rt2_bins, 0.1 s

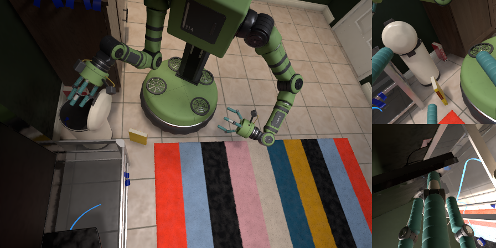R 565 -288 663, 84 -22 -51, -55 -30 -78, 38. L 295 261 550, -9 -99 -7, -100 8 5, 102. Camera 785 84 1318, -44 3 -90, -36 91 21

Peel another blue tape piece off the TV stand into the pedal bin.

0 131 148 120 126 124 131 160 128 128 128 128 128 128 0
